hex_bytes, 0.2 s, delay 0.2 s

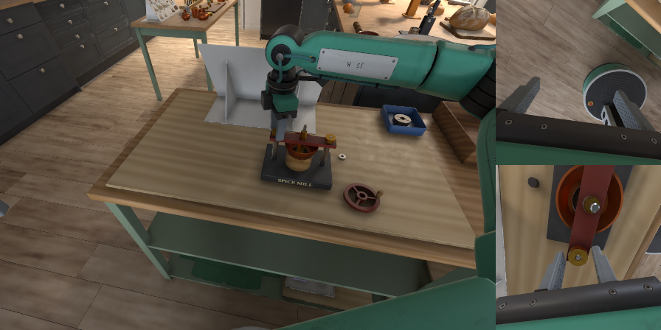R 79 376 490, 1 100 0, 20 0 -98, 40. L -489 335 205, 0 100 0, 98 0 21, 110. Base. Camera 526, 0 72 69, 100 0 0

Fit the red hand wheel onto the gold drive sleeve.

8038017B18027E87E5A29800800800800800800000800800800
